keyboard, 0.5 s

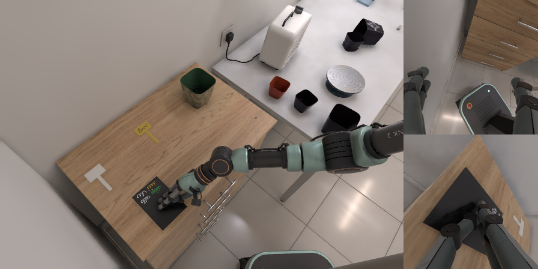R -51 855 267, -66 68 -32, -74 -67 8, 0, tips 0 16 141, 12 19 157, -12 18 157. L 257 848 -193, -46 73 50, 54 -22 82, 126, tips 0 75 145, 12 -74 147, -12 -74 147. Camera 1717, 6 85 52, 100 -6 0

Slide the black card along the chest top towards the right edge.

R> d37 w47 thumb 0 0 -2 middle 0 4 2
